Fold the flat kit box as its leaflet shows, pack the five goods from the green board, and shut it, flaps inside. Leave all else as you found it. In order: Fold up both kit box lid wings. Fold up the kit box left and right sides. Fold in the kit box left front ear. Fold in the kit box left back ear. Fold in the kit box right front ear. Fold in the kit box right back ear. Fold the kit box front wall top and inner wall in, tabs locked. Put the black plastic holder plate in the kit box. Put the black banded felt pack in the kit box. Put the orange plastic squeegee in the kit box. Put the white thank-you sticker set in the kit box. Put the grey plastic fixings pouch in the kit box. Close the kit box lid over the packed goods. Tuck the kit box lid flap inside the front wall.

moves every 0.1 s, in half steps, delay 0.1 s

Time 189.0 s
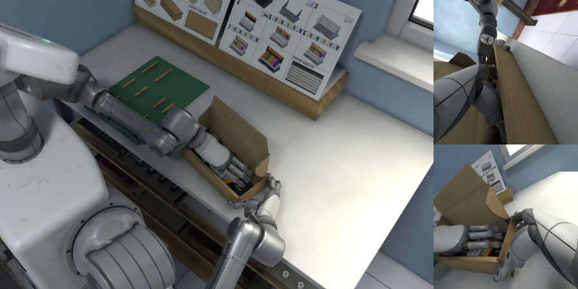C551 R527758424445545571579498562104t509489631i524622627m507621628r489621627e483744301 L511765447534590529427506568104t506533621i526367621m506368622r489367619e397707481

Rt498526503r500495502
Rt498526503 Lt501495503
Rt498527503
Rt498527503r500495502 Li501509504
Rt498527503
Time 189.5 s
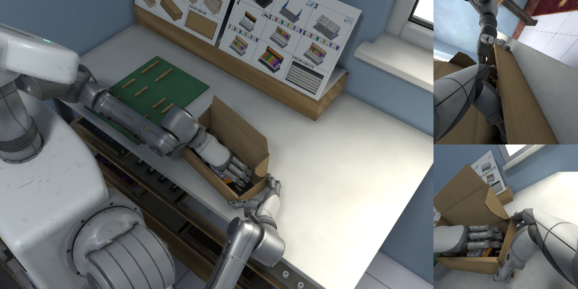C551 R527758424446545571579498562104t509489630i524621628m507620629r489620628e482744301 L511765447534590529427506568104t506533620i524369622m506368622r489367619e397707481

Rt498527503 Lt500496503
Rt498527503r500494502
Rt498527503i500484505 Li501509505
Rt498527503
Rt498527503 L494498501i501502501r500501500
Rt498527503 L488472500500502502500t500492505i500503501m500502501
Rt498527503 L483436493500504500500t499487507i500505502m500504501r500503502
Rt498527503 L482402489t499480509i500508504m500506502r500502502
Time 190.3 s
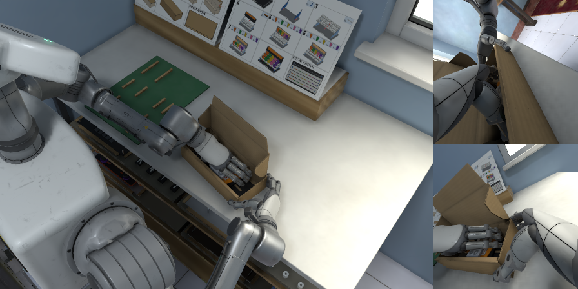C551 R527758424445545571579498562104t509489631i524621628m507620629r489620628e482744301 L510762447534590528427506569104t507528624i525372623m506369623r489368619e396703484

Rt498528503 L481388482t498479508i500510504m500506502r500505504
Rt498527503 L479384478501504504500t499508496i500496499m500499501r500502501
Rt498527503 L482386475499502506500t499511494i500496500m500501503r500504503
Rt498528503 L490386474493496507500t499507496i500500503m500504506r500506505
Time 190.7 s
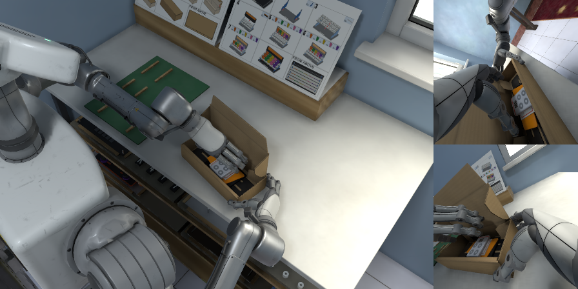C551 R527758424446545571579498562104t509489631i524621628m507620629r489620628e482744301 L506739444533590528429505570104t508518630i525375626m506373625r489373622e397691491

Rt498528503 L502388476487486506500t501496501i500508506m500509507r500509507
Rt498528503 L514388480485480506500t501491505i500510507m500510507r500510506e548444518
Rt498528503 L534400494483474505500t501491505i500511506m500511505r500511504
Rt498528503 L560412516483470503500t501495503i500511504m500511503r500511502
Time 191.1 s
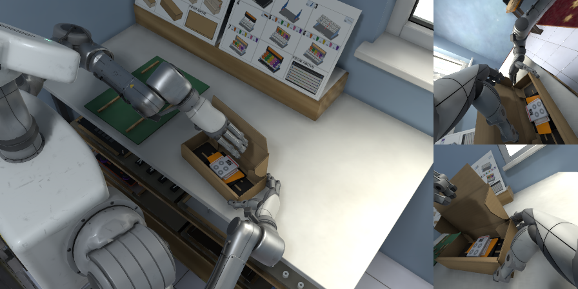C551 R527758424446545571579498562104t509489631i524621628m507620629r489620628e482744301 L507717439527593523422508562104t508515631i525382633m506383634r489383630e405681494

Rt498528503 L580434532484468501500t500501499m500505501r500509501
Rt498528503 L592458542486468502500t500500499i500504500m500504500
Rt498528503 L596482545487470504500t500497501i500503500m500504500
Rt498528503 L594500545487472504500t501493502
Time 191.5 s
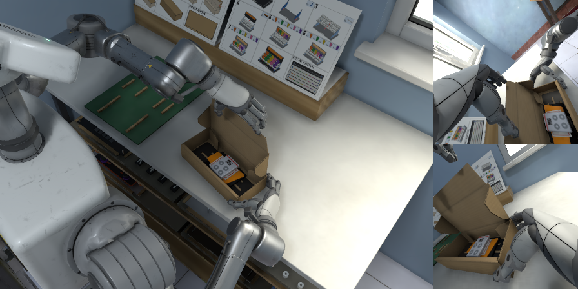C551 R527758424446545571579498562104t509489631i524621628m507620629r489620628e482744301 L523706446520596517410512541104t509512631i525393635m506392635r489394631e419676493

Rt498528503 L566520528487478504500m500501500
Rt498528503 L524540504487484504500t500489502i500508501m500504500
Rt498528503 L479544480487490504500t500497500i500501500m500501500
Rt498528503r500495501 L448532459485492506500t500492501i500502500m500502500
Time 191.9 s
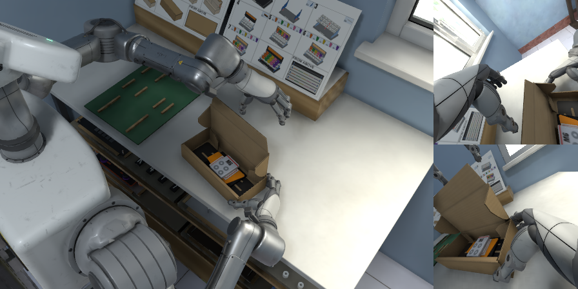C551 R527758424445545571579498562104t509489631i524621628m507620629r489620628e482744301 L534711450514599510404511527089t510502634i524398636m506396635r489394631e424681489

Rt498528503 L436524448481494507500t500501499i500496499m500499500
Rt498528503 L434528448479496506500t500503499
Rt498528503 L437538453476496508500
Rt498528503r500496501 L441548455476494508500t499504500
